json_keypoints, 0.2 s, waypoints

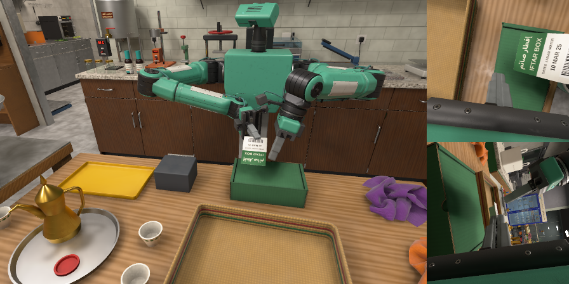R 625 18 157, 90 40 -16, 17 0 99, 0. L 749 67 167, 14 -28 -95, -99 0 -14, 0. Base. Camera 1366 11 529, -87 -17 -47, -18 98 -2
{"right": {"points": [516.6, -30.5, 175.1, 623.1, 17.8, 146.5, 626.6, 17.8, 166.5]}, "left": {"points": [732.7, 100.1, 280.7, 739.1, 66.6, 165.2, 758.9, 66.5, 168.1]}, "base": [0.0, 0.0, 0.000]}

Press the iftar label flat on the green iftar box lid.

{"right": {"points": [531.5, 5.3, 173.0, 636.2, 55.9, 141.7, 640.2, 55.8, 161.3]}, "left": {"points": [731.4, 100.1, 280.4, 737.3, 66.3, 164.8, 760.2, 66.2, 168.3]}, "base": [-0.6, -0.7, -0.001]}
